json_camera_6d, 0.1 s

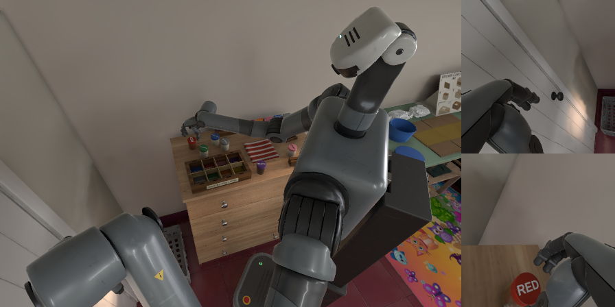R -212 -95 1251, -3 70 71, -89 -34 30, 63, tips 17 7 123, 27 86 124, 6 86 124, -13 40 67. L -255 218 426, -2 70 72, 89 33 -30, 96, tips 17 13 122, 29 -106 123, 6 -107 125, -18 -107 121. Base. Camera 920, 2 -70 -72
{"right": {"position": [-0.212, -0.095, 1.251], "rotation": [-0.455, 0.625, -0.634, -0.890, -0.340, 0.303], "gripper": 0.063, "thumb": [0.017, 0.007, 0.123], "index": [0.027, 0.086, 0.124], "middle": [0.006, 0.086, 0.124], "ring": [-0.013, 0.040, 0.067]}, "left": {"position": [-0.255, 0.218, 0.426], "rotation": [0.446, -0.636, 0.629, 0.895, 0.334, -0.297], "gripper": 0.096, "thumb": [0.017, 0.013, 0.122], "index": [0.029, -0.106, 0.123], "middle": [0.006, -0.107, 0.125], "ring": [-0.018, -0.107, 0.121]}, "base": [0.000, 0.000, 0.000]}

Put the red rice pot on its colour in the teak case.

{"right": {"position": [-0.215, -0.083, 1.260], "rotation": [-0.455, 0.626, -0.633, -0.890, -0.339, 0.304], "gripper": 0.063, "thumb": [0.017, 0.007, 0.123], "index": [0.027, 0.086, 0.124], "middle": [0.006, 0.086, 0.124], "ring": [-0.013, 0.040, 0.067]}, "left": {"position": [-0.255, 0.218, 0.426], "rotation": [0.446, -0.636, 0.629, 0.895, 0.334, -0.297], "gripper": 0.096, "thumb": [0.017, 0.013, 0.122], "index": [0.029, -0.106, 0.123], "middle": [0.006, -0.107, 0.125], "ring": [-0.018, -0.107, 0.121]}, "base": [0.000, 0.000, 0.000]}
